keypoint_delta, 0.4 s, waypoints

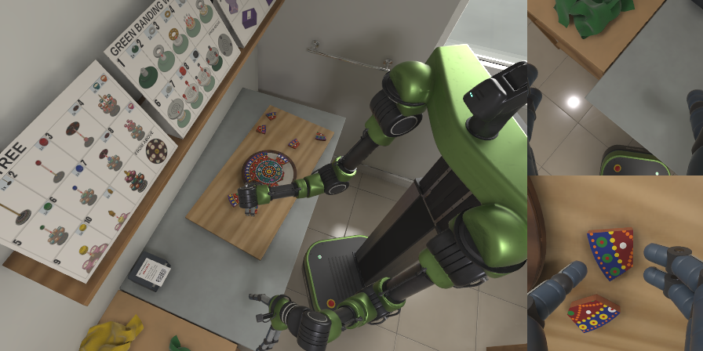R -48 1300 620, 0 100 0, -11 0 -99, 50, tips 0 -34 146, 12 33 147, -12 33 147. L -14 1042 113, -56 82 -13, -22 0 98, 126, tips 0 75 145, 12 -74 147, -12 -74 147. Base. Camera 1357, 0 86 51, 100 0 0

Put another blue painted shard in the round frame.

R502518502498500483501500517t500510500i500492500m500492500 L500500500500500500500500500 B500500500
